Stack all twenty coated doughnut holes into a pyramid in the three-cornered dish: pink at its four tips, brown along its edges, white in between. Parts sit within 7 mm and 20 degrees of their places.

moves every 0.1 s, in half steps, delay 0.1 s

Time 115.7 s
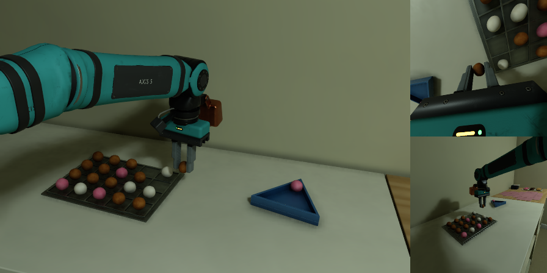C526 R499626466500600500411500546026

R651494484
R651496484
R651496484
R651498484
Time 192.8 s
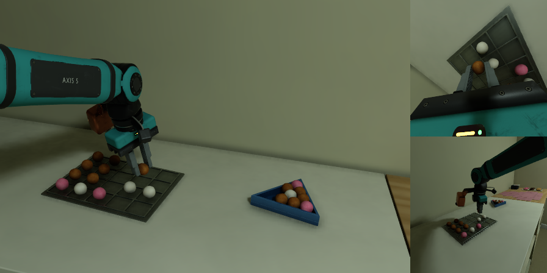C526 R475625462519597518432526431027

R652496490507512490500
R652496490507512490500
R652496490507512490500
R652496490507512490500
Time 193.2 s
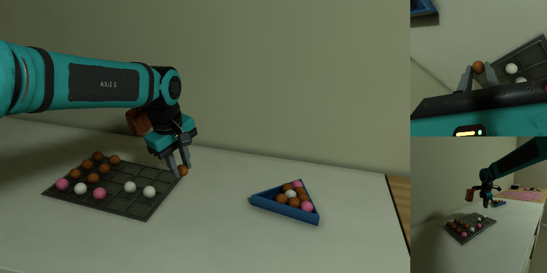C526 R498625460525595520429531437027

R652496490507512490500
R652498490508512491500
R652498490508512491500
R649498490508512491500
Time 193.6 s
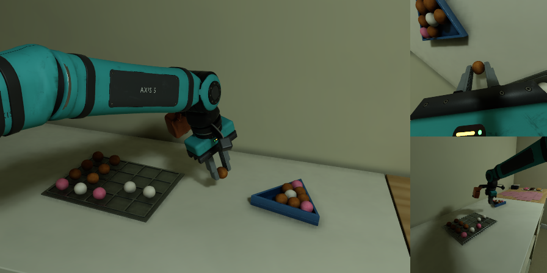C526 R522625459530593522427537443027

R641498492508512491500
R625500493507510490500
R601504494507510490500
R574506495506508492500
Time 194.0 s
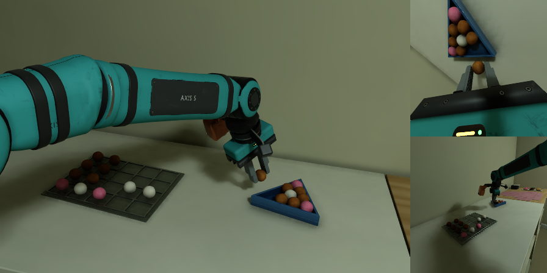C526 R544625459535591524425542449027

R541504497
R520502499
hold
R501498498
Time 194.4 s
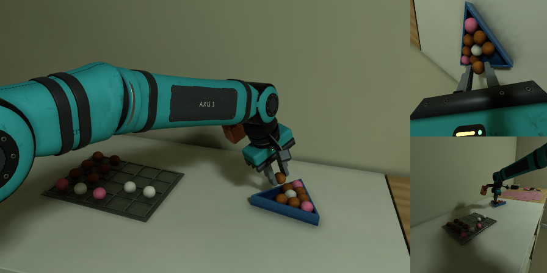C526 R551626458538589524425545452027

hold
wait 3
R496496499
hold
hold
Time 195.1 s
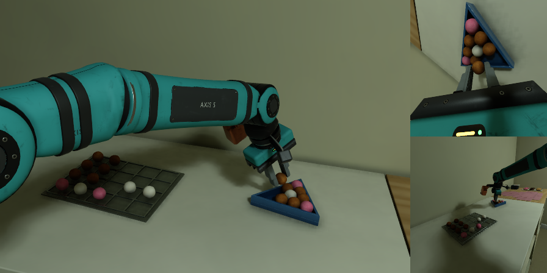C526 R551626458538589524425545452027

R496498499
hold
hold
hold
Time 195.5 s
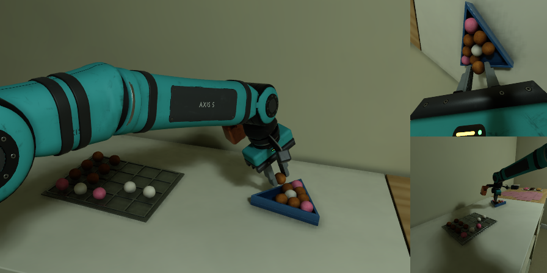C526 R551627458538589524425545452027

R498512499
R498528499
R500540500
R500540500
R498528499
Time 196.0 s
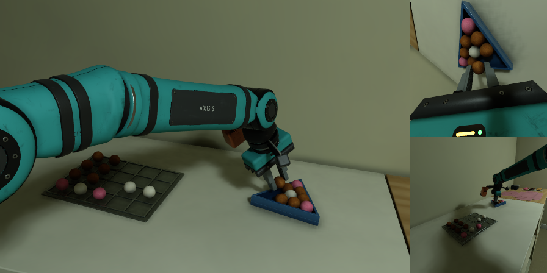C526 R551631459538589524425545452027

R498518499500500500512
R498508499
hold
R498500499
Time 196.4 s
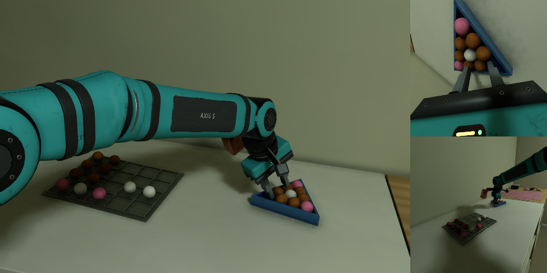C526 R551634459538589524425545452039

R497494498
R487478494
R473462489
R444454486499498502500
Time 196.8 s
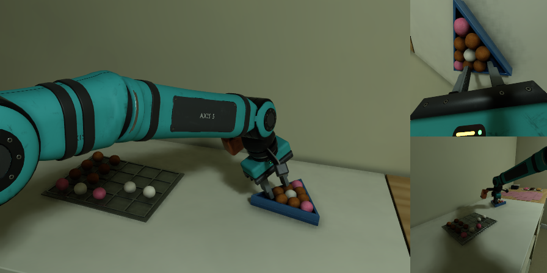C526 R550633458538589524425545452039

R415458486495496504500
R384472489492494509500
R363482491488490511500
R352490494487490513500
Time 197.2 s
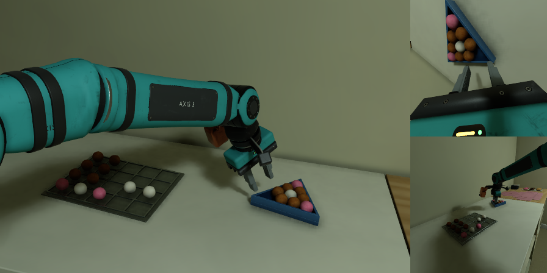C526 R535628456535591522425541448039

R348494493485488514500
R346498495485488514500
R346500495487488515500
R345500493487488515500
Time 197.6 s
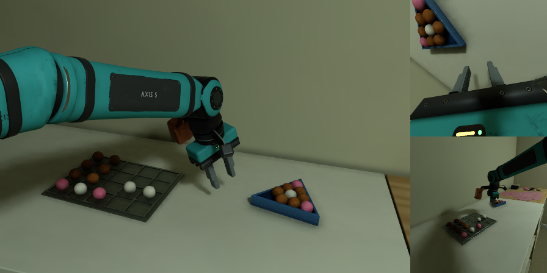C526 R511627455527595517426532441039

R345498493487488515500
R345500493486488517500
R344498495487488515500
R346500495489488517500
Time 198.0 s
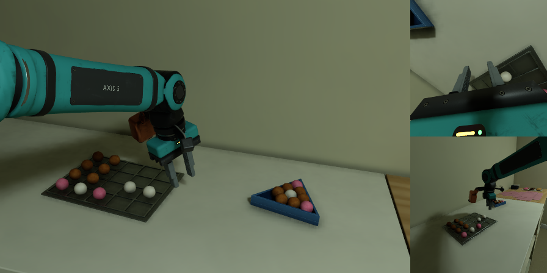C526 R488628454519598512428522434039

R345498493489488517500
R345498493488488518500
R346500495488488518500
R356502494489488517500
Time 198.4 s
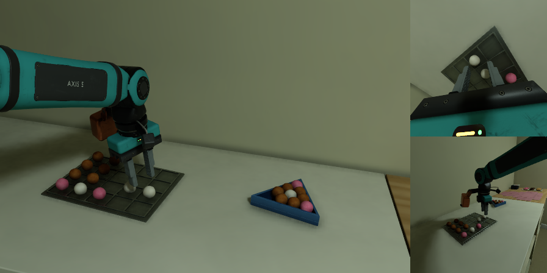C526 R464628453510599506431512428039

R371508494489488517500
R400514495490488515500
R427518497493490514500
R458514498
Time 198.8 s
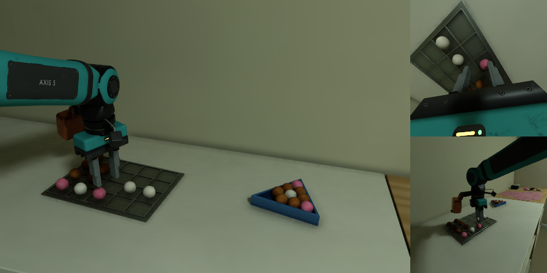C526 R446630452503600501435503424039

hold
R492502497
hold
hold
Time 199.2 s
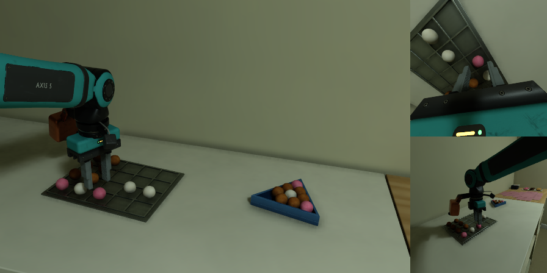C526 R444631452500600500436500423039

hold
hold
hold
R501498498
R504498498
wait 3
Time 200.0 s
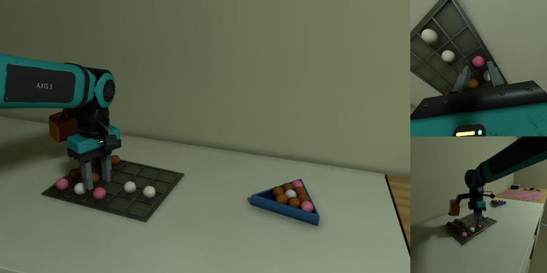C526 R444631452500600500436500423039

hold
R499516497
R499534497
R499546497
R501540498
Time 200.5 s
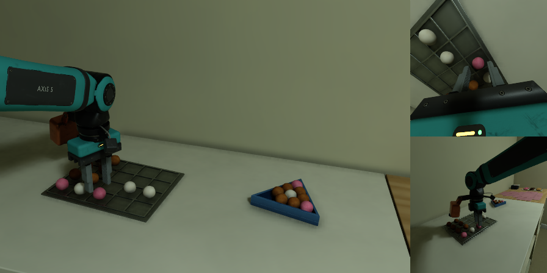C526 R444635452500600500436500423039

R501526498
hold
hold
R499498497500500500497
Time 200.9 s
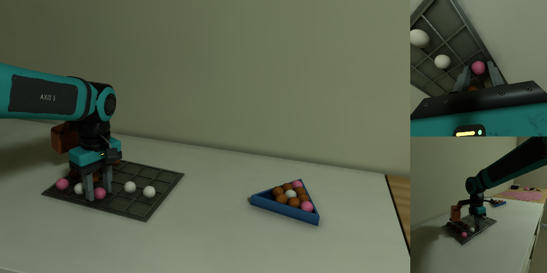C526 R444639452500600500436500423039

hold
hold
R501496498500500500497
hold
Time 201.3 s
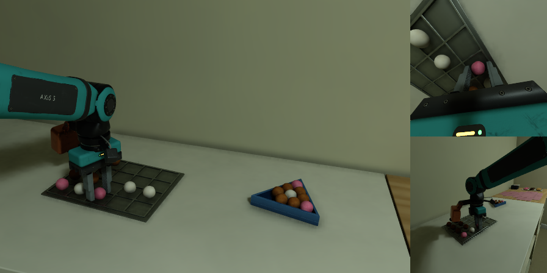C526 R444639452500600500436500423033

R501496498500500500497
R499498497
R499498497500500500497
hold
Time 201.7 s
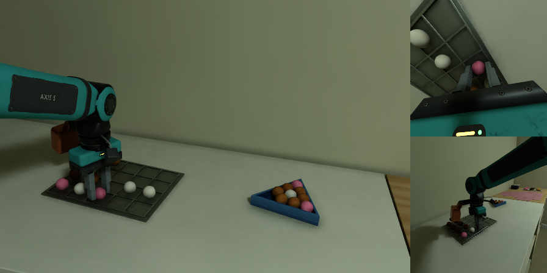C526 R444639452500600500436500423029

hold
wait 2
R504476498
R511454498
R534436499500494500500
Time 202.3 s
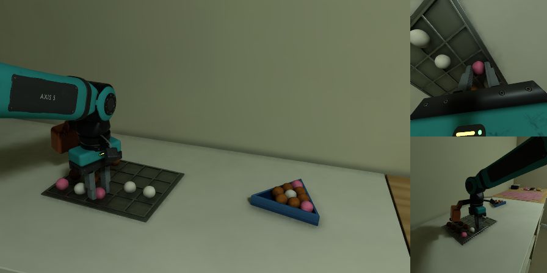C526 R444637452500600500436500423027

R562434498500488500500
R598444499500482500500
R622458498500476500500
R638472497500472500500
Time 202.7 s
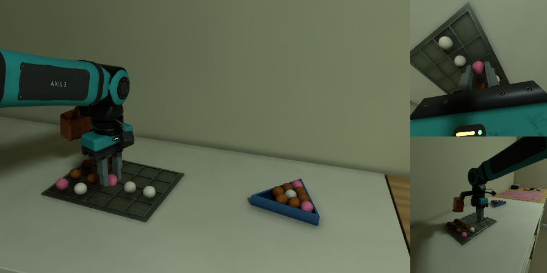C526 R456628452500600500443500418027

R644482499500470500500
R646490498500470500500
R646494498500472500500
R648496496501472498500
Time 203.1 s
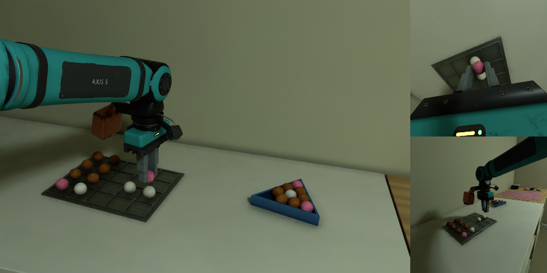C526 R479626453499600500457500410027

R646496498501472498500
R646498498501470498500
R648498499499470497500
R648498499498470499500
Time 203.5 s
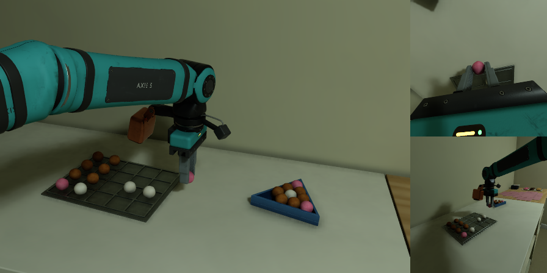C526 R502626453499600500471500404027

R646498498498470499500
R646498498500472500500
R645500497501472498500
R635500497501472498500
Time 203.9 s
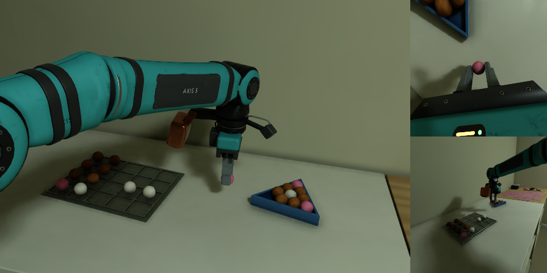C526 R525626453499600500487500401027

R622502498501472498500
R595506499499474497500
R570508500498478499500
R542508499
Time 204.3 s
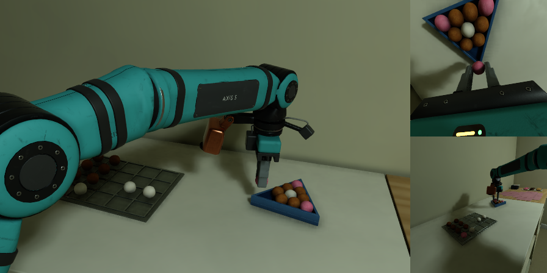C526 R542627454499600500501500400027

hold
R506500499501498498500
hold
hold
